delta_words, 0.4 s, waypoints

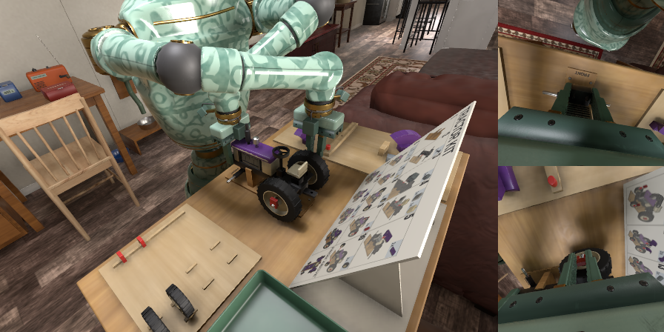R 139 396 543, 0 100 0, 76 0 -65, 17. L -81 426 598, 0 100 0, 65 0 76, 36. Base. Camera 498, -6 61 79, 100 9 0

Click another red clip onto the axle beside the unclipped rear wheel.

R left 2 down 1 near 2 close 17 L right 0 tipaway 0 close 11 B500500500
